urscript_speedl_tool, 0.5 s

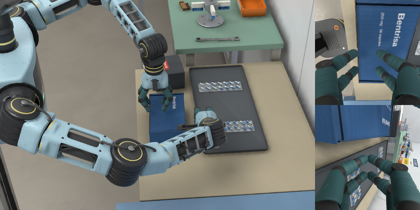R 108 1088 1260, -7 51 86, -3 -86 51, 0, tips 18 -5 130, 19 8 130, -19 7 130, -19 -7 130. L -40 1051 1299, 0 100 0, 100 0 3, 32, tips 19 23 132, 19 -25 131, -19 -24 131, -19 24 131. Base. Camera 1961, -2 63 78, 100 3 0

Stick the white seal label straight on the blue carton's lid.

speedl(in_tool([0.111, 0.065, -0.074, 0.71, -0.09, 0.06]), a=5) # right
rq_move(255) # right
set_thumb([0.000, 0.000, 0.000]) # right
set_index([0.000, 0.000, 0.000]) # right
set_middle([0.000, 0.000, 0.000]) # right
set_ring([0.000, 0.000, 0.000]) # right
speedl(in_tool([0.232, -0.065, -0.024, -0.15, 0.01, -0.03]), a=5) # left
rq_move(214) # left
set_thumb([0.000, 0.000, 0.000]) # left
set_index([0.000, 0.002, 0.000]) # left
set_middle([0.000, 0.002, 0.000]) # left
set_ring([0.000, 0.000, 0.000]) # left
set_base([0.000, 0.000, 0.000])
